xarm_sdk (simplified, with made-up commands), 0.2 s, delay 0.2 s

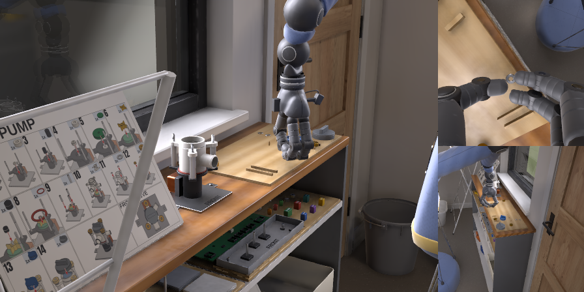R 553 -78 892, 0 0 -100, -81 58 0, 5, tips 0 -16 158, 15 14 161, -15 8 159. Camera -175 1274 1427, 54 -78 -32, -82 -57 0
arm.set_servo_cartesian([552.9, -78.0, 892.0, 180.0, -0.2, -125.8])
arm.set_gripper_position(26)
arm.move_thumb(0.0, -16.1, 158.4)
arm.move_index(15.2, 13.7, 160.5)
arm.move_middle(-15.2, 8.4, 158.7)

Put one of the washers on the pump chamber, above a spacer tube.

arm.set_servo_cartesian([553.0, -77.5, 894.6, 179.9, -0.3, -125.8])
arm.set_gripper_position(0)
arm.move_thumb(0.0, -13.4, 157.1)
arm.move_index(15.2, 10.0, 158.7)
arm.move_middle(-15.2, 8.1, 158.5)
